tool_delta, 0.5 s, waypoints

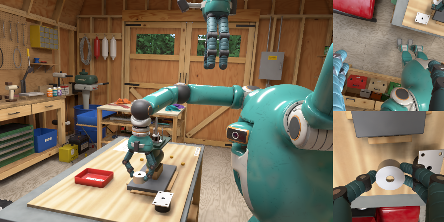R -79 374 806, 0 100 -1, 97 0 -23, 35, tips 0 -25 144, 12 26 146, -12 28 146. L 99 -19 542, 0 100 0, 4 0 100, 126, tips 0 75 145, 12 -74 147, -12 -74 147. Base. Camera 485, 1 17 99, 100 -5 0

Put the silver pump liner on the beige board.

R488500573500499501485t500538479i500467486m500465486 B500500500
